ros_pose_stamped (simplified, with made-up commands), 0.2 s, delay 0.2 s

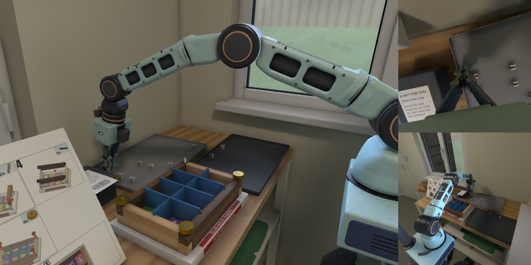R 746 129 814, 21 2 -98, 5 -100 -1, 0. Base. Camera 128 668 1237, 45 -82 -35, -87 -49 2
pose: {position: {x: 0.7463, y: 0.1286, z: 0.8143}, orientation: {x: -0.994, y: -0.024, z: -0.107, w: 0.006}}
gripper: {position: 0.0000}
base: {forward: 0.0000, left: 0.0000, turn_left: 0.000}

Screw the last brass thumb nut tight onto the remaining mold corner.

pose: {position: {x: 0.7293, y: 0.1277, z: 0.8134}, orientation: {x: -0.997, y: -0.024, z: -0.071, w: 0.005}}
gripper: {position: 0.0002}
